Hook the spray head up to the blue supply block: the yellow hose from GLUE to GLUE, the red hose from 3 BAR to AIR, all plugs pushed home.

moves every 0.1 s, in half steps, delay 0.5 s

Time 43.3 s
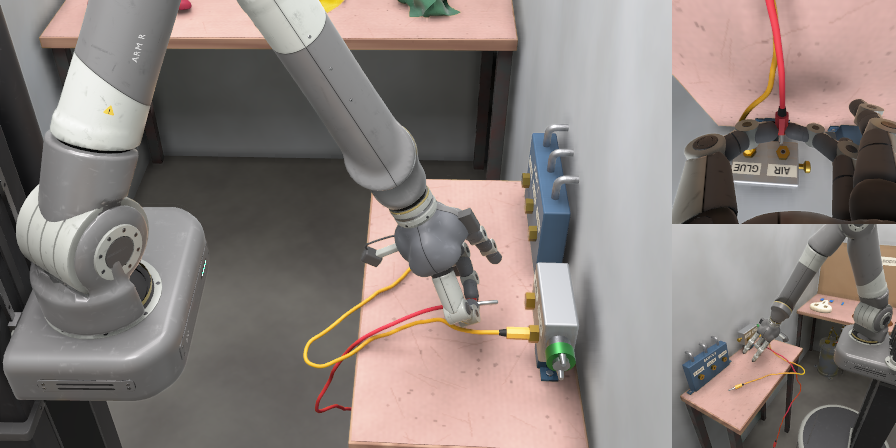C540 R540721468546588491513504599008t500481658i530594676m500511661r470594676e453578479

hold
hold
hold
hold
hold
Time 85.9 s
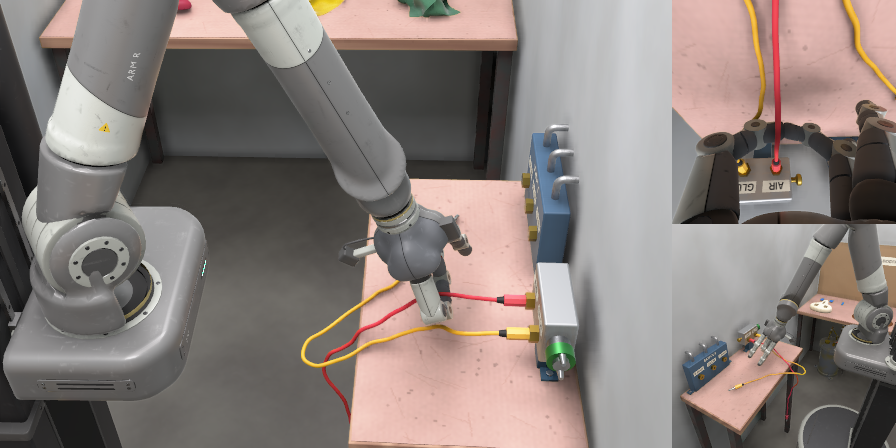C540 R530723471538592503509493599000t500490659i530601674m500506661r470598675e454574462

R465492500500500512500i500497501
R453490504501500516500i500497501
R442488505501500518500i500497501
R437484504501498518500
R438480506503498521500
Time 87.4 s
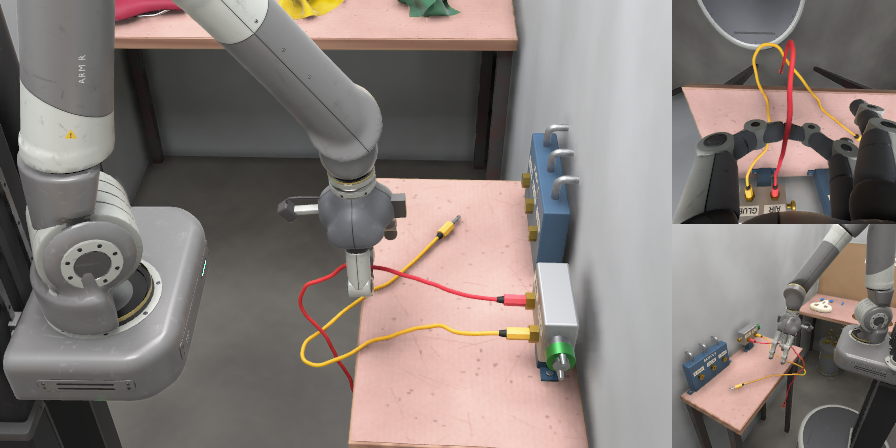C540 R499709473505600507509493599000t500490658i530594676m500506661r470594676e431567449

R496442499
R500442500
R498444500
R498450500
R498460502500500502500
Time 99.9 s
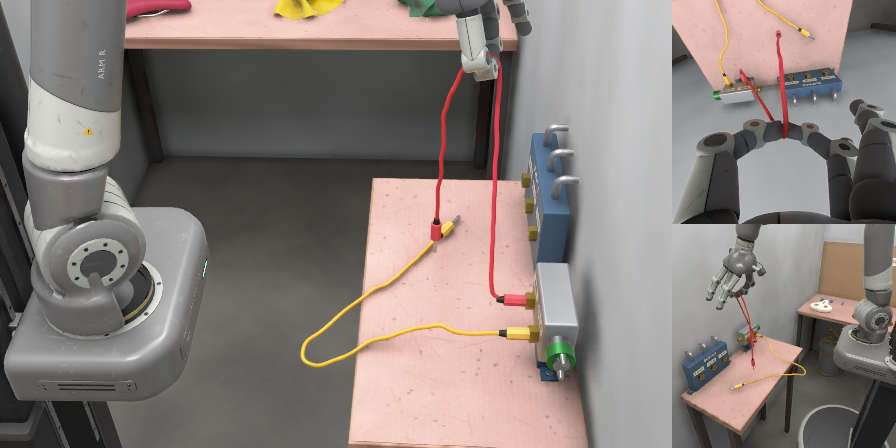C540 R545645502530595498527493596000t500489660i530594676m500505663r470594676e438568455

R496482510
R495490507500496498500
R491500503500492498500
R488508498500490500500
R483516493502490502500
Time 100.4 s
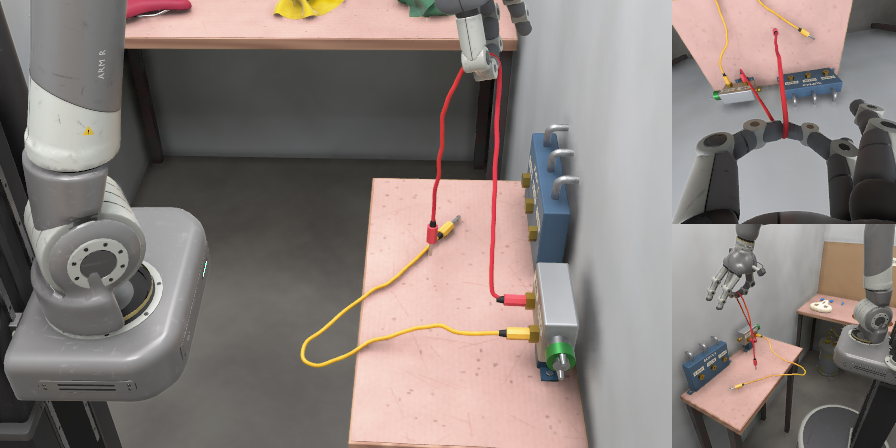C540 R545645502530595498527493596000t500489660i530594676m500505663r470594676e438568455

R478522486501490504500
R471526477501490506500m500472477
R464524470501490508500
R457530467500488510500
R453528466500488510500
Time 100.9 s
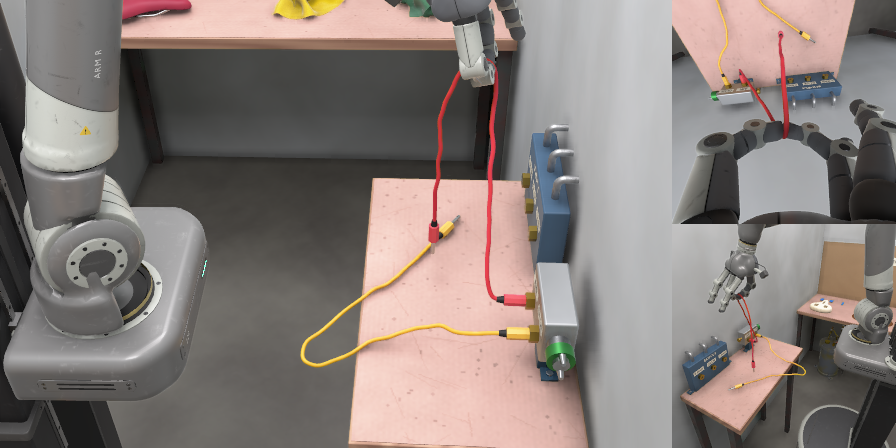C540 R543648501529596500522493597000t500489660i530594676m500506662r470594676e436568454

R451522464500488510500
R451518464500488510500
R451518464500488510500
R453522462500490510500
R453524462500490510500
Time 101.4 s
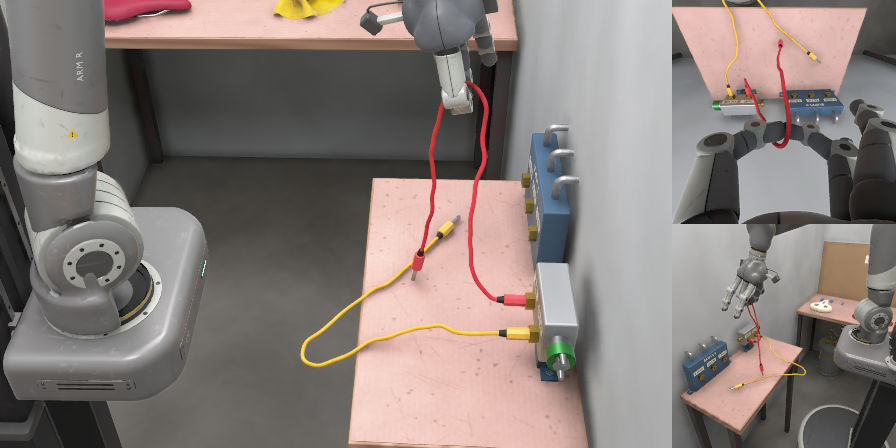C540 R533656494522597504512493599000t500490659i530594676m500506662r470594676e429567450

R455528462500490510500
R459532463498490510500
R461538463498490510500
R463542464499490508500
R464542462499490508500
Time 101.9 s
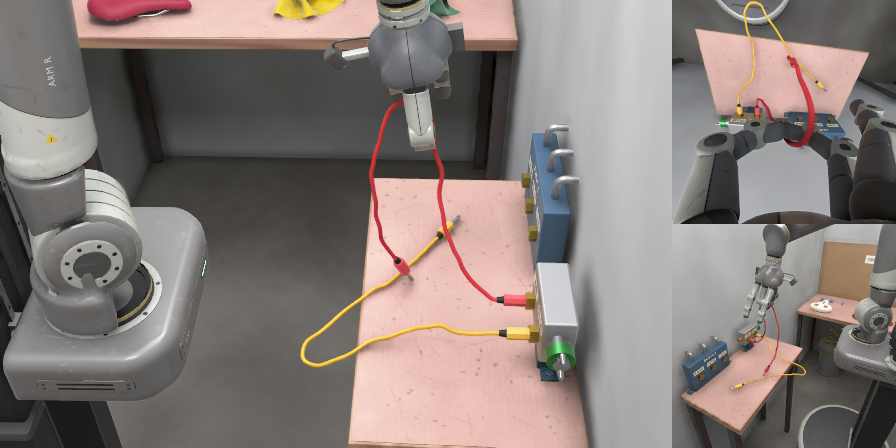C540 R520662484513599507501493600000t500490659i530594676m500506662r470594676e420566446

R464542462499490508500
R466542462499492508500
R466542462499492508500
R467544464499490508500
R471546467499492506500
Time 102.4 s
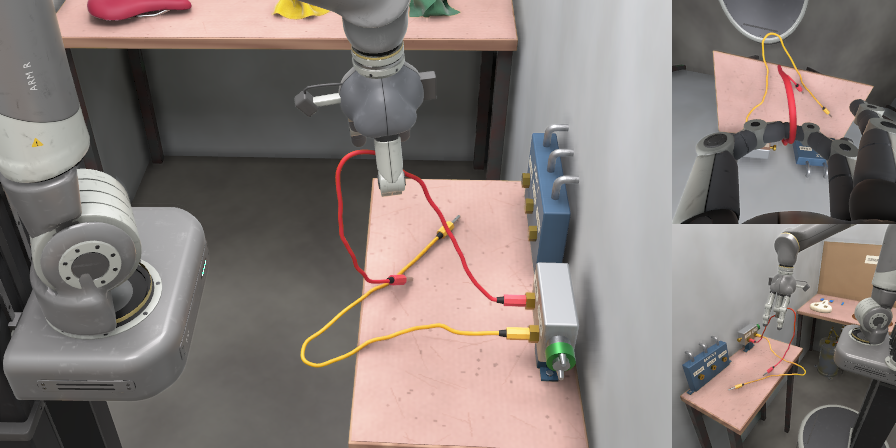C540 R508672473505600508491493599000t500490659i530594676m500506662r470594676e416566444

R478548470497492504500
R482550473497494504500
R486554475499494504500
R488554476500494502500
R490554476500494502500
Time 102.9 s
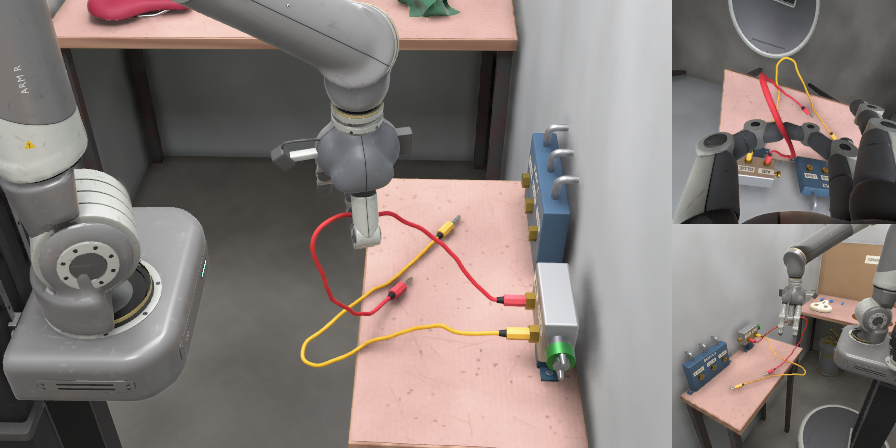C540 R498685463497600507483492598000t500490659i530594676m500506662r470594676e417566443

R489554478500494502500
R491554478498494500500
R489550480498496500500
R491542482500496500500
R492534485500496500500
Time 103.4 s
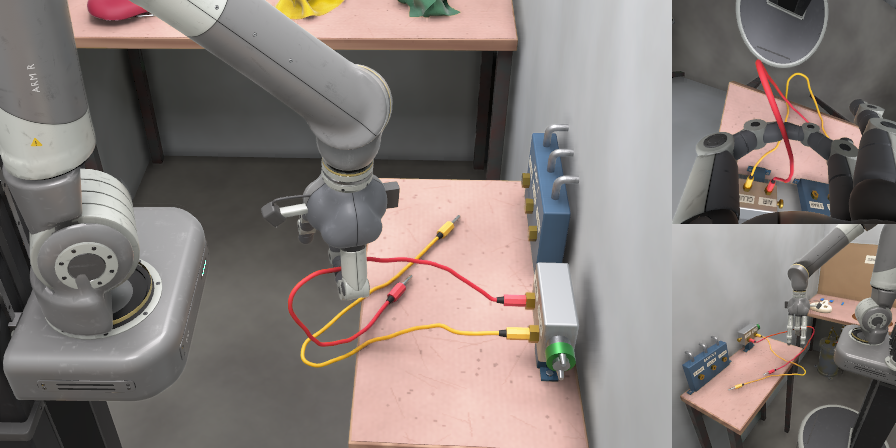C540 R494700456493600506477493597000t500490659i530594676m500506662r470594676e425566445

R496522489
R497512495
R498506498
R500502500500500502500
hold
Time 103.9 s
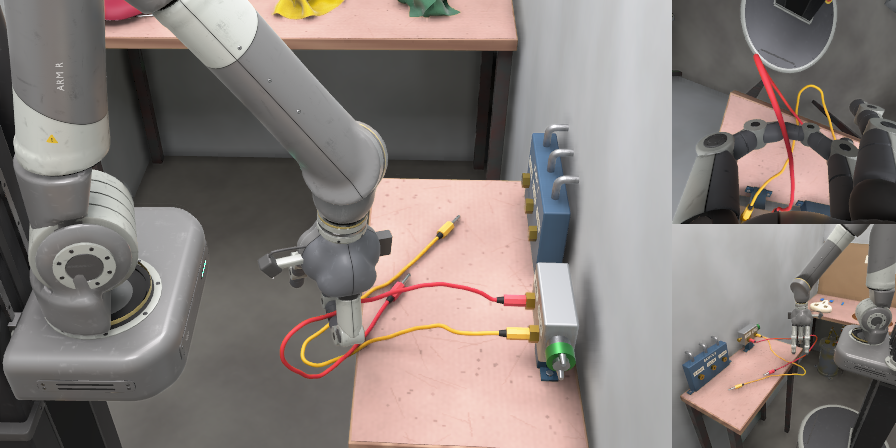C540 R491714450492600505472493596000t500490659i530594676m500506662r470594676e436567447

hold
hold
hold
hold
hold
